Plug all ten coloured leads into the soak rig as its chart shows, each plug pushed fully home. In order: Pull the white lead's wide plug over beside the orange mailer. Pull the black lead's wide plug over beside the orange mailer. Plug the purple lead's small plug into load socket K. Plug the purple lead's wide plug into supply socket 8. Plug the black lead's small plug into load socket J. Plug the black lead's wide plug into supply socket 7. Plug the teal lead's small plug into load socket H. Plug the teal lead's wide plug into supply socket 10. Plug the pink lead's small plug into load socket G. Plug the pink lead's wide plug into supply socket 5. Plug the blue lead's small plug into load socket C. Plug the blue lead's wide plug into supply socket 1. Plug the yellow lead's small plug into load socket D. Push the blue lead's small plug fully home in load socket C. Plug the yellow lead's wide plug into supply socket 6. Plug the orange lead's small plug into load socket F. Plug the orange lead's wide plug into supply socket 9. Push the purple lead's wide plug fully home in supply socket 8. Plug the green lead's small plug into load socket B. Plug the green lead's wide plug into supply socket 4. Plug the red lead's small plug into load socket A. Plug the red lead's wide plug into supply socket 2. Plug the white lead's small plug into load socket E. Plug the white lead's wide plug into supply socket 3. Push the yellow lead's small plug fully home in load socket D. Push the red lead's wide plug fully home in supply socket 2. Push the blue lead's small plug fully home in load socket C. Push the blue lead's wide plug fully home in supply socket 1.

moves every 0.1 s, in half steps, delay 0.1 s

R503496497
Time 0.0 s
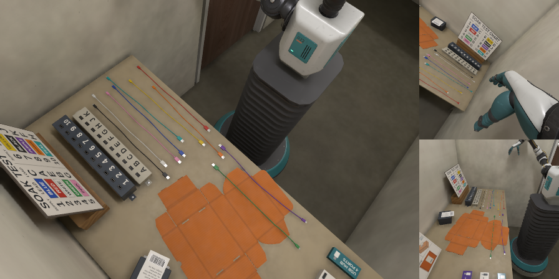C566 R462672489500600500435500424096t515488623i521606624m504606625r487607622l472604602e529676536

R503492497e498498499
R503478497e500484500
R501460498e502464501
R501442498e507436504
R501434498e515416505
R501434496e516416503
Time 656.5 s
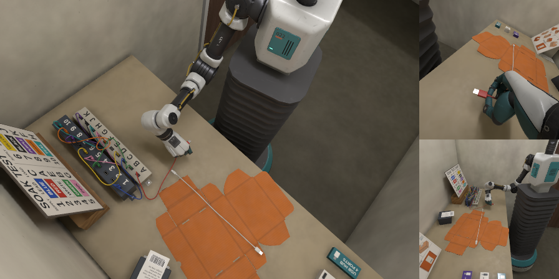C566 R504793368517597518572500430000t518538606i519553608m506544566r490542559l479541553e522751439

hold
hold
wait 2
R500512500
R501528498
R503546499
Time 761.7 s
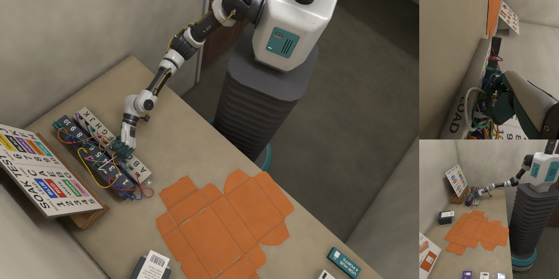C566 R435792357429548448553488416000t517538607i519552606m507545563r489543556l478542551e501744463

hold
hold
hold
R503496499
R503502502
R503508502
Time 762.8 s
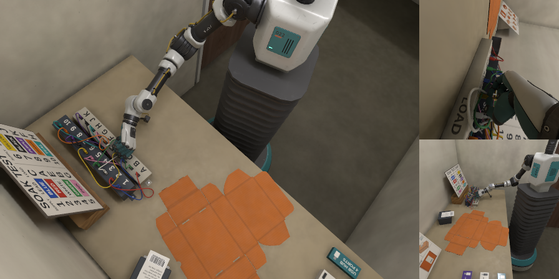C566 R435792357429547447554487417000t516538606i519553606m507545563r489543556l478542551e501743462

R504520505
hold
hold
R505514503
R505508503
R504504500
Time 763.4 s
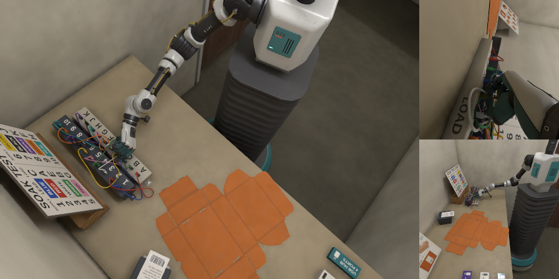C566 R434792357429547447554487417000t516539606i519553606m507545563r489543556l478542551e500743462

R504500500t503508496i502492497
R504498500t503506497i501495499m500500502r500499502l500499501
R504498500t502501499i500501500m500498507r501498506l501498505
R506498502t500498500i497505501m500500508r500499506l501497506
R508494503t500497500i498506501m499501507r500498508l501498507
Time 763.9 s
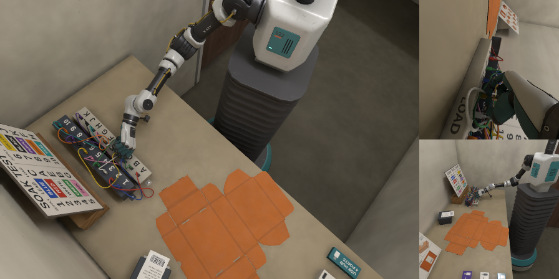C566 R435792357429548448553487416000t517538606i521553607m507544565r490542558l478541552e501744462

R513488506t501497500i498506501m499500506r500499505
R516482508i498505501r500499503l500500502
R521472511m500500502r500500502l500500501
R525462513i500499500m500500501r500500501
R526448507
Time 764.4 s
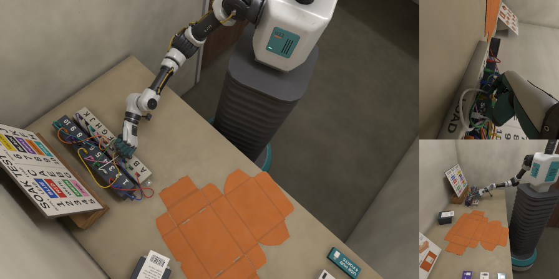C566 R437790359430548448553488416002t518535606i518561608m506543574r490540565l478539559e502744466

R524438496
R522428476
R520426458499502502500t499501500
R518440431499504502500
R516458411499506502500
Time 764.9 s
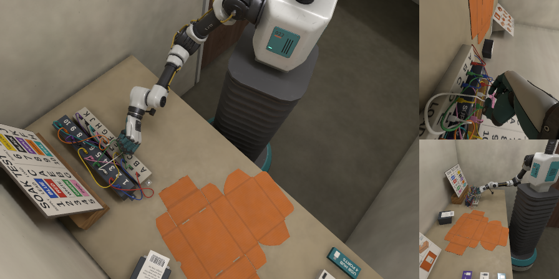C566 R442776357429548448553488416001t518535606i518559608m506543575r490540566l478539559e504744468

R513476402499504502500
R509488408
R497506427
R487522446
R478530467
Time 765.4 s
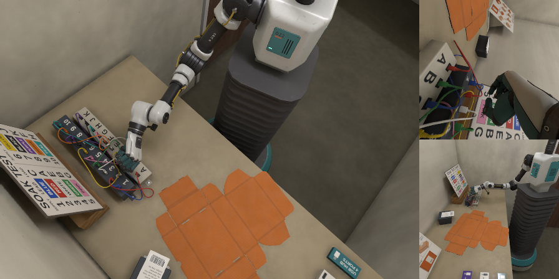C566 R444771337427547450551488415001t517536606i518559608m506543575r490540566l478539559e510749446

R480526480
R488516492
hold
hold
hold
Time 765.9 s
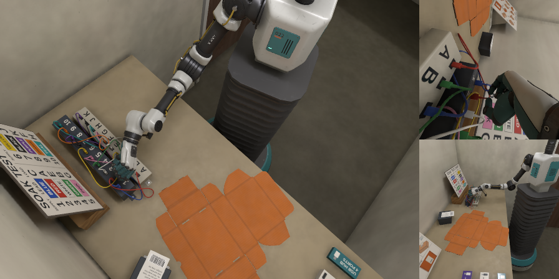C566 R439777332428547450551488415001t517536606i518559608m506543575r490540566l478539559e509748439

hold
R494506494
R487516487
R484520485
R484518488
R488512490499500502500
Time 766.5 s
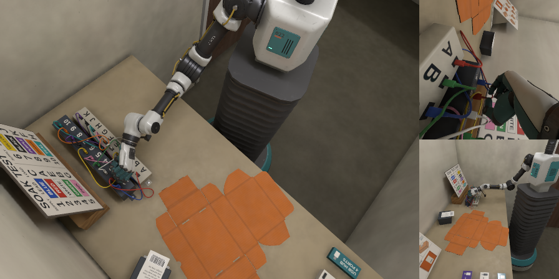C566 R437780330428547449551488415001t517536606i518559608m506543575r490540566l478539559e508747436

R490506494
R496502495
hold
hold
hold
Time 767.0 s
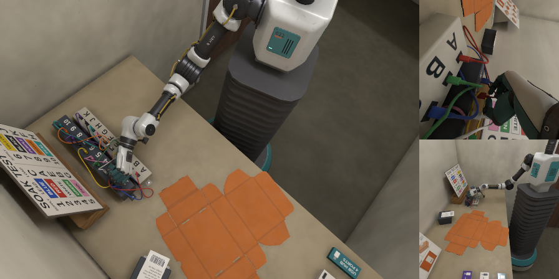C566 R435782328427546449551487415001t517536606i518559608m506543575r490540566l478539559e506745433

R500500500503500499500t501504500i501495500
hold
hold
R502500501i500495500
Rt500498500i500498499
Rt501502498i501494497m500500498r500500498l501501499
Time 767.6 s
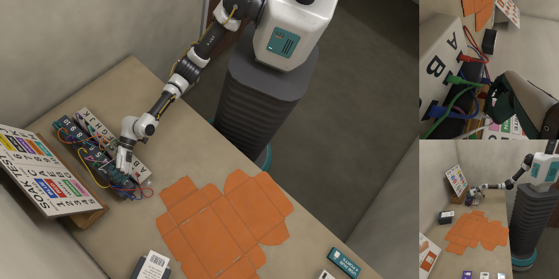C566 R435782328428547449552488415000t518539606i519555608m506543575r490540566l478539559e506745433

Rt501507496i502491495m500500497r500500497l501501497
Rt502509496i502490495m500500497
Rm500500497r500500497
R503502499t501510495i501490494m500500497r500500497l500500498
R502504501t502511494m500500497l500500498
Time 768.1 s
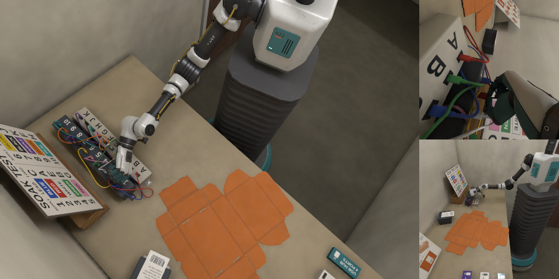C566 R435782328428547449551488415000t517538606i519552608m506543571r490540563l479540557e506745433

R501508503m500500497r500500497l500501498
R501514506m500500497l501501498
R503520507m500500497r500501497l500501498
R503524507
R502528508m500500497r500501498l500500498
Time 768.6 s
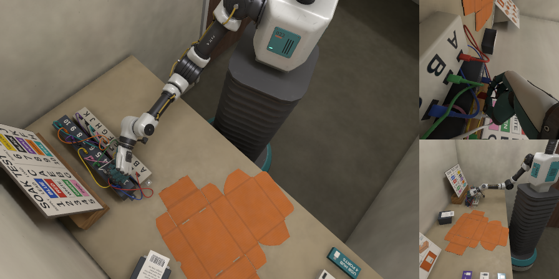C566 R434782328427546449551487415000t518538606i521553608m506543566r490540559l479541553e506745433

R502530508
R504532509
Rm500501499r500501499l500501499
hold
hold
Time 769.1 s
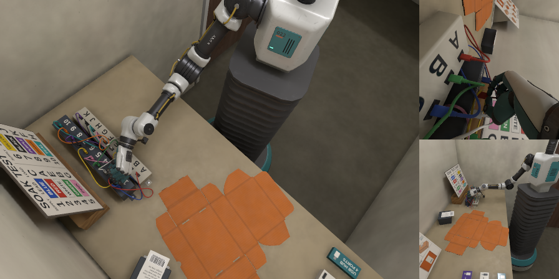C566 R434782329427545449551487415000t518539606i521553608m506544563r490541557l478541551e505744433

R504526505i500489494m500501500r499501499
R503518502
R503510502
R503504499
R503498499
R503496499
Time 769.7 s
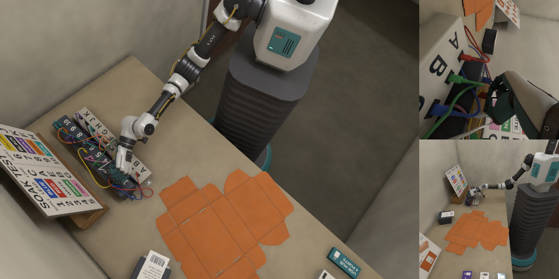C566 R434782329428547449551488415000t517539606i520553608m506545563r490543556l478542551e506745433

R503494499
R503492499
hold
Rt501508496i500492496
Rt501505497i500495497m500500499
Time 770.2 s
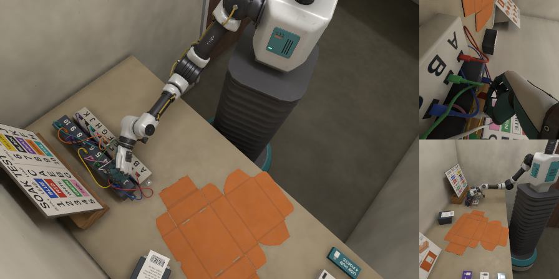C566 R435782329428547450551488415000t517539606i520553608m506545563r490543556l478542551e506745433

Rt501506497i501494497
Rt501508496i501493496
Ri502492495
Rt502510494i502491494
Rt502511494i502490494m500500501
Rt501510494i500491494
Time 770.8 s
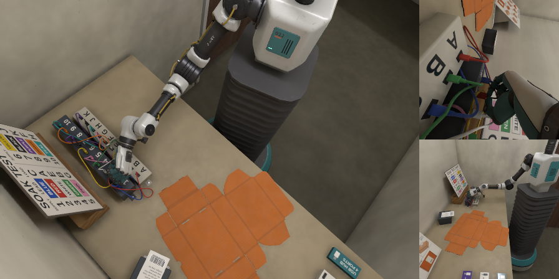C566 R435782328428547450551488415000t518538607i521552608m506545562r490543556l478542551e506745433

R503496499t502512493i502489493
R503500499t501510494i501491494
R503506502t501507496i501494496m500500499
R503512502t501508496i501493496
R504520505t501509495i500491495
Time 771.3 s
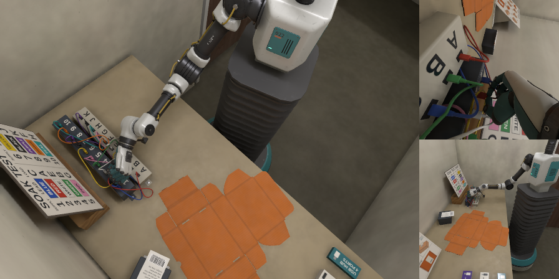C566 R435782328427546449551488415000t517538606i521552608m506545563r490543556l478542551e506745433

R503522507t502510495i501490494
R503524507t503511494m500500501
Ri502489493
hold
Rt503511494
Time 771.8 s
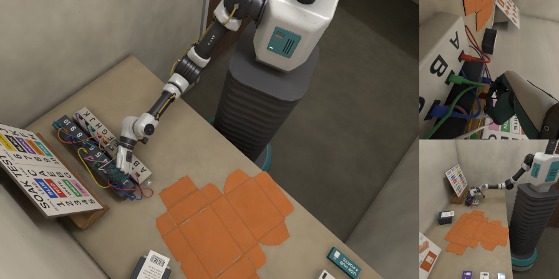C566 R435782329427545449551487415000t516539606i519553608m506545563r490543556l478542551e506745433

R504526505
hold
hold
R505520503
R503514502
R504508500
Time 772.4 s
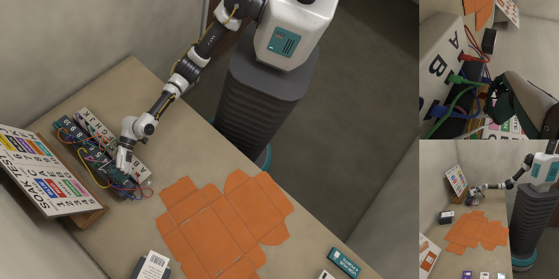C566 R435782328427546449551487415000t517539606i520553608m506545563r490543556l478542551e506745433

R504504500
R504502500t502508496i501492495m500499502r500499502l500499501
Rt501502498i499499498m500500506r500499503l501499503
R506500502t500497500i498505500m500499510r500498508l501497506
R508500503i496506500m500499509r500499505l501498507
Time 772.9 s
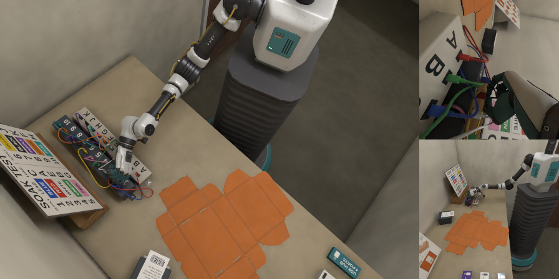C566 R435782328427547449551488415000t518538606i521553608m506544567r490542558l478541553e506745433

R513490506t500496501i498507501m500500505
R518482509i498505500m500500502r500500502
R522472514r500500502
R526464519t500495500i499506500l500500501
R530458535503502502500t500493500i499506500r500500502
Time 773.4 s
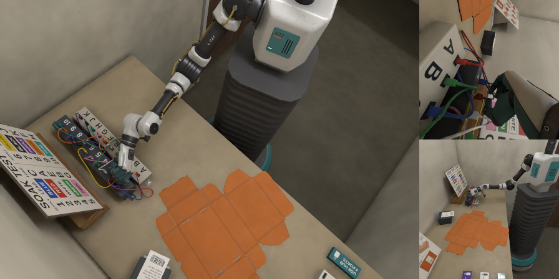C566 R437779330428547449551488415003t517534607i518561608m506544574r490541564l479539559e508746436

R535454553505506503500
R539450570505510503500
R538446579503514502500
R525452587505520503500
R510464596506524502500
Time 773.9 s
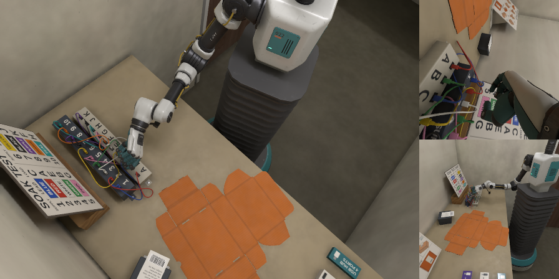C566 R445769344424548456546492412012t517528607i517566608m506544574r490541566l478539560e512750451

R493480600508526503500
R482490602508524503500
R477496599510524504500
R479496593507522504500
R488490582504518505500
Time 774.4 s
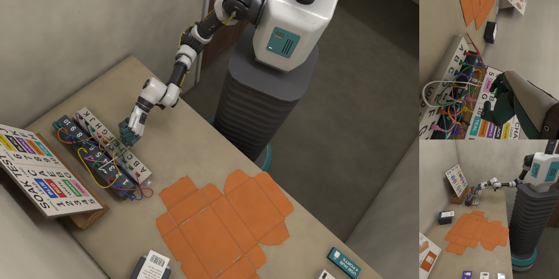C566 R442765368416548474528498404012t517528607i517566608m506544574r490541566l478539560e510747472

R496486573503514507500
R506482561500512507500
R513482554498508506500
R524484541495504504500
R529486533495498504500
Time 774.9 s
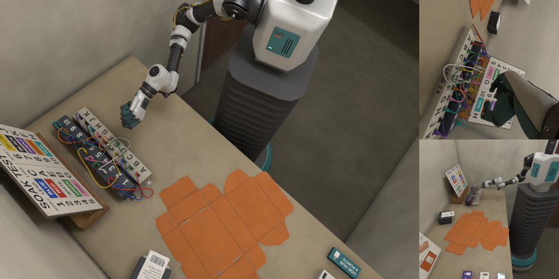C566 R442762385412545483519500402012t517528607i517566608m506544574r490541566l478539560e503735490

R521490518496498502500
hold
hold
hold
R503498495
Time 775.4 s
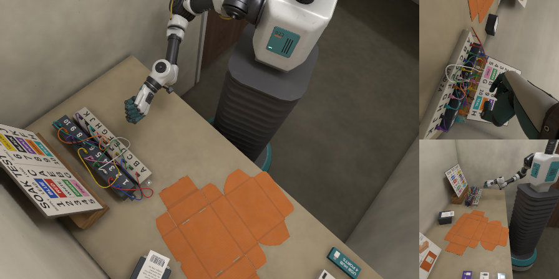C566 R445760388412543481520498402012t517528607i517566608m506544574r490541566l478539560e498726497

hold
R499508494504498498500t500505500i501495500
R492524490509494494500
R490538486514490490500i501495500
R493544481513486487500i500495500
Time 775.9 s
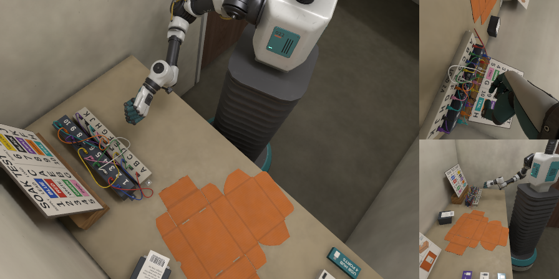C566 R444763388413546480522500402006t517532607i518562608m506544574r490541566l478539560e499728496

R499542476510482488500t500501500i500495500
R502538471505480489500t500498500i500499500
R507534467502478489500t501501498i501497498m500500499r500500499l501500499
R511530464498478492500t500503500i500499500m500500501r500500501l501500500
R514526459495478492500t500504500
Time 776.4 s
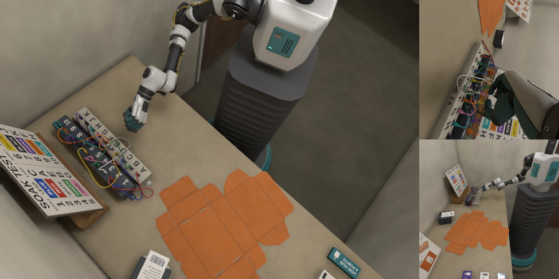C566 R444773381421555471537503407003t518533606i519558607m506543574r490540565l479539559e503734490

R516522456490478494500t500503499i500497499m500500499r500500499l500500499
R518516452486480496500t500502500i500499500m500501500r500499500l500500501
R519512451483482496500t500502498i501496498m500500499r500500499l500500499
R521508449482484498500t500500501i500501501m500500501r500500501l500500501
R519504448481484500500
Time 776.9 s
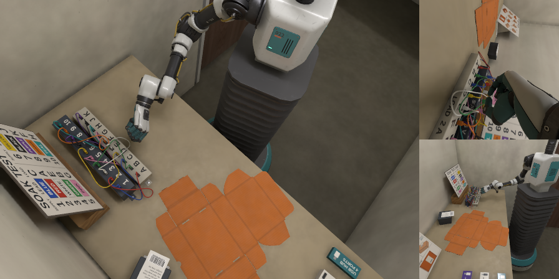C566 R448778370429554454551493414000t518537605i519555607m506544573r490540566l479539559e505740483

R513506449482488503500
R507510452485490502500
R497520456487494501500
R486528458490496501500
R480534464
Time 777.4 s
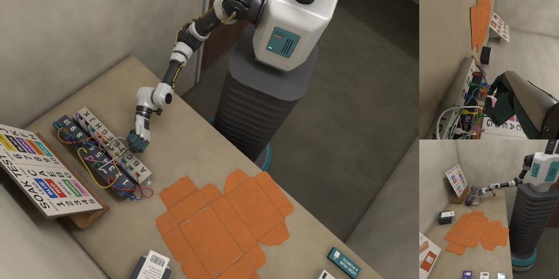C566 R450782359433546442557483420000t518536606i519557608m506544574r490540566l478539560e507744474

R479532470
R485524479
R493510488500500500500
R500500496
hold
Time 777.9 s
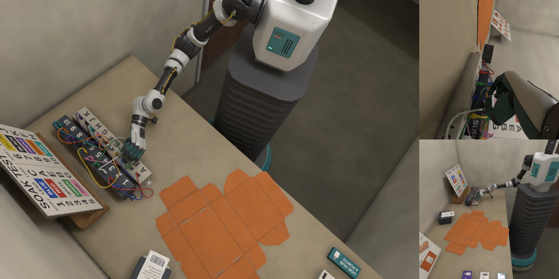C566 R446788353433545441558481420000t518536606i519557608m506544574r490540566l478539560e505745465

hold
hold
R498504496500498500500
R492512490
R487514487497498501500
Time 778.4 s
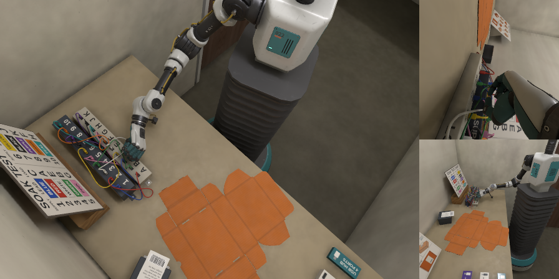C566 R445789353433545440558481421000t518536606i519557608m506544574r490540566l478539560e505745465

R488512485
R490508489500500500500
R492502490
hold
R499496497
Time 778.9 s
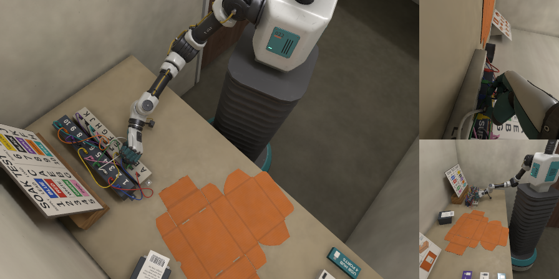C566 R442792351434544440558481421000t518537606i519557608m506544574r490540566l478539560e502745460

hold
hold
R501498498t499504500i500495500
Rt500504500
R502498497t500504500i501495499
R502498497t500499500i501494498
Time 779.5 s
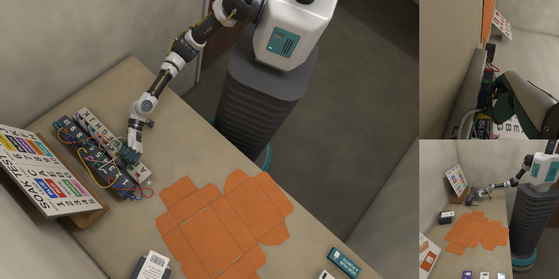C566 R442792351434544440558481421000t517538607i519554609m506543574r490540566l478539560e502745460

Ri501494498
Rt500501499i500498498
Rt501506497i501496496m500500498r500500498l500500498
Rt502510496i502493495m500500497r500500497l501500497
Rt502510495i502491494
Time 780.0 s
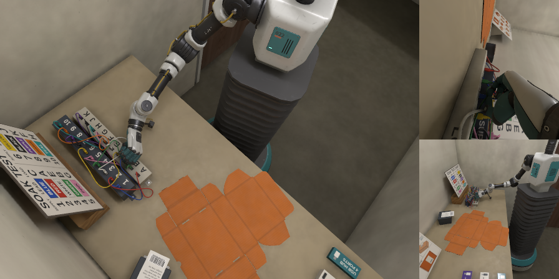C566 R442792350434544440558481421000t517538606i519553608m506544573r490540565l478539559e502745460

R503500499m500500497r500500497l501501497
R503504499m500500497r500500497
R503506499m500500497l501500498
R504512500m500500497r500500497l500500498
R503514502m500500497l500500498
